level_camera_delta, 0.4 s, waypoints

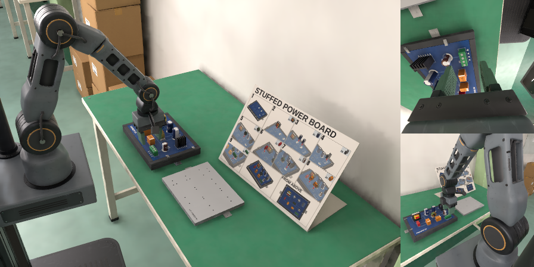R -165 798 1103, 1 100 0, -87 1 -50, 50. Base. Camera 1703, 1 58 82, 100 -1 0

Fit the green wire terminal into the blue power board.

R461445477500500500544 B500500500
